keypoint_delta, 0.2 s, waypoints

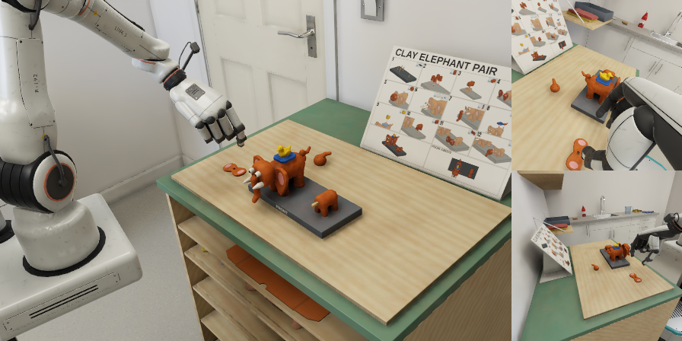R -139 598 1171, 24 95 20, 68 -2 -74, 41, tips 20 24 172, 21 111 174, 9 62 105, -14 57 93, -30 55 85. Base. Camera 730, -6 52 85, 99 11 0

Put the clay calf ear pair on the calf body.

R488540508497498510504500505t500500500i500499499m500500500r500500500l500500499 B500500500
